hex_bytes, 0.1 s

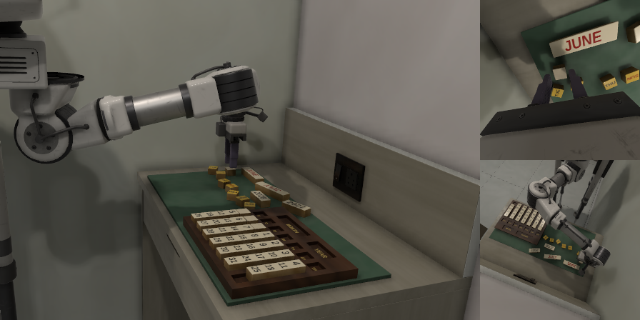R -6 388 1320, 0 100 0, 31 0 -95, 34. Camera 437, 1 28 96, 100 -5 0

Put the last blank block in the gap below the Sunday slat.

7FB7FF83C800800800B09
